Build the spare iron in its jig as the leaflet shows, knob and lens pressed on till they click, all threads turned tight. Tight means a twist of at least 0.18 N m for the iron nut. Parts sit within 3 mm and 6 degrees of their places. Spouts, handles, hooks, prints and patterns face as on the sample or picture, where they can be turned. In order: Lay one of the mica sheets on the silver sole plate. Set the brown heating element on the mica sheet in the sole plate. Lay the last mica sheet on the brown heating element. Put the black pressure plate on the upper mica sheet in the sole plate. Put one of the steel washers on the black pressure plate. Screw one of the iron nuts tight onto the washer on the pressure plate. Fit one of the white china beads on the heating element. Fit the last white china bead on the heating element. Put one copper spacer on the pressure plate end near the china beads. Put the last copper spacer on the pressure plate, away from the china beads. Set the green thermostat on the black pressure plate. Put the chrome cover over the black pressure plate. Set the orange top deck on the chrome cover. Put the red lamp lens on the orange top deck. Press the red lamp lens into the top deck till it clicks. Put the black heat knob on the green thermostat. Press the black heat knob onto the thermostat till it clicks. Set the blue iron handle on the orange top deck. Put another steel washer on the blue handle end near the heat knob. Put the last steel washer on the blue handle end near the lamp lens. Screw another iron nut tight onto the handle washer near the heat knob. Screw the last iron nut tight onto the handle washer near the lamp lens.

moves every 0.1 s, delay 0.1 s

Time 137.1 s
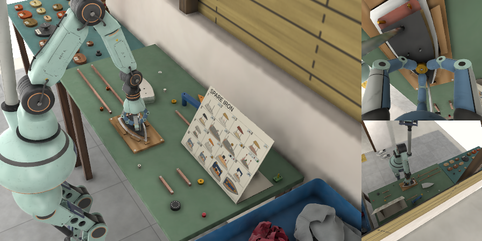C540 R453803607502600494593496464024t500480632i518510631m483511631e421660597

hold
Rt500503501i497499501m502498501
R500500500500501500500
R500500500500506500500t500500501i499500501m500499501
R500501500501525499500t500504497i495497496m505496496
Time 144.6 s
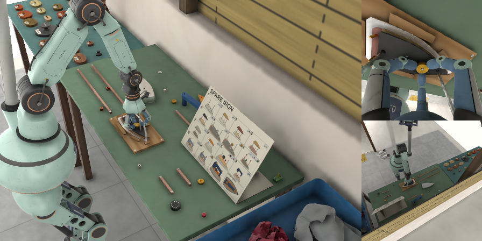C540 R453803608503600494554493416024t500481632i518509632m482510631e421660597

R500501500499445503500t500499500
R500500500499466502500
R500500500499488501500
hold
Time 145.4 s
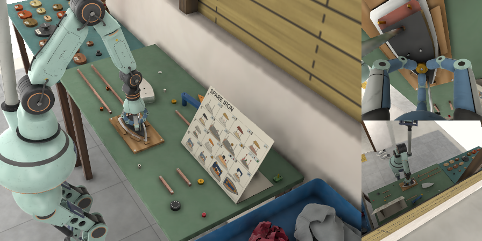C540 R453803608503600495593496463022t500481632i517509632m484510632e421660596

R500501500501546498500t500514491i481490485m518489485
R500500500501555497500t500511492i484492488m515491488
R500500500501557497500t500512492i483491487m516490487
R500500500502559497500
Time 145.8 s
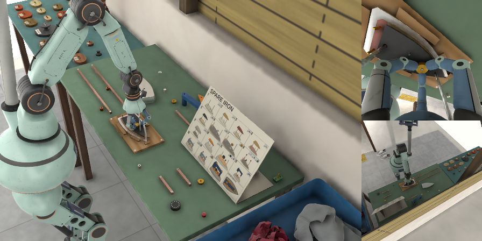C540 R453803607502600494549494413020t500483631i516508631m485510631e421660597

R500500500503554497500
R500500500502534498500
Rt500511493i483492488m514490489
Rt500510493i484493488
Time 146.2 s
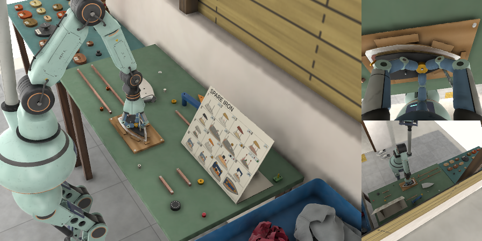C540 R453803608502600495488495401020t500483631i517508632m485510631e421660596

Ri484493489m513491490
Rt500507495i488495492m510493493
Rt500503499i496498498m504497498
R500500500499495500500t500499500i501500500m499500500
R500500500499474501500t500498500i502501500m498501500
R500500500499453502500
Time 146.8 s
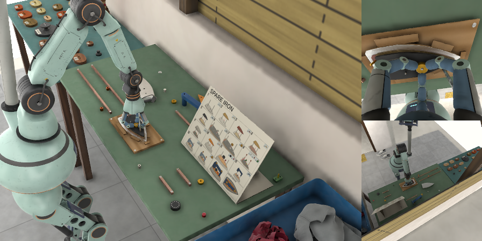C540 R453803608502600494496495400021t500482632i517508632m484510631e421660596

R500500500499444503500
R500500500498442503500
R501501500498442503500m501500500
R501501500499446503500t500499500
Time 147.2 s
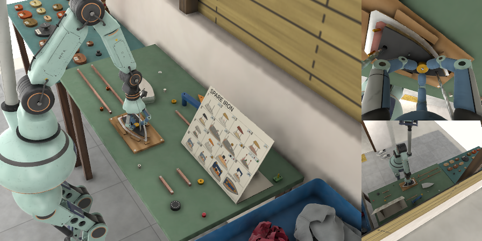C540 R452803608503600494563494423024t500481632i519509632m483511631e421660597

R500500500499467502500
R499500500500488501500t500499500
hold
hold
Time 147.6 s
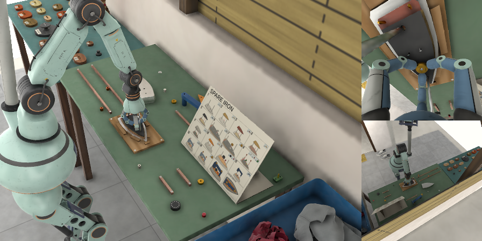C540 R453803608503600495593495464024t500480632i519509632m483511631e421660596

R500500500500501500500t500504501i496499501m498500502
R500500500500506500500t500505498i493498496m505496497
R500500500500526499500t500513493i483492488m516490489
R500501500501546498500t500513491i481490485m519488485
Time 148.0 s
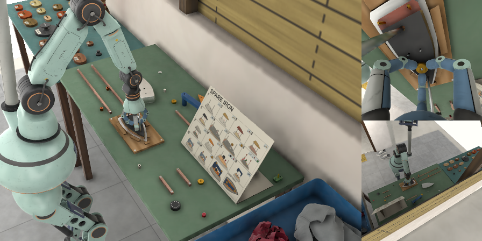C540 R453803608503600495592496461022t500482632i517508632m483510632e421660596

R500500500502555497500t500512492i483491487m516490488
R500500500502557497500i482491486m517489487
R500500500502557497500t500513491i481490485m518489486
R501501500502554497500t500512492i482491486m517489487
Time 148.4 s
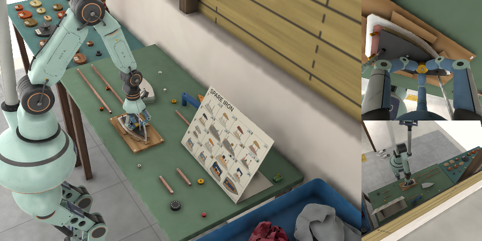C540 R452803608502600494539494408020t500483631i516508631m485510631e421660597

R500500500501534498500t500511492i483492487m515490489
R500500500501512499500m514490489
R500500500500502499500t500509493i485494489m512492491
Rt500506496i489496493m508494495
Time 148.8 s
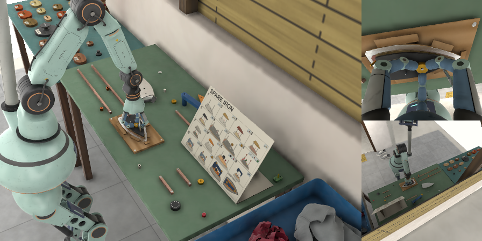C540 R453803608502600495488495401020t500483632i517508632m485510631e421660597

Rm507494495
Rt500504497i492497495m506496497
R500500500500499500500t500502499i497499499m502498499
R500500500500494500500t500499500i501500500m499501500
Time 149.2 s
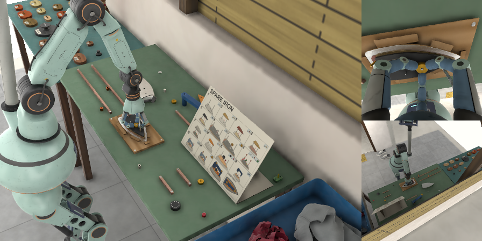C540 R453803608503600494488495401020t500483632i517507632m485510631e421660597

R500500500500474501500t500498500i502501500m498501500
R500500500499454503500m499501500
R500501500498444503500
R500501500498443503500
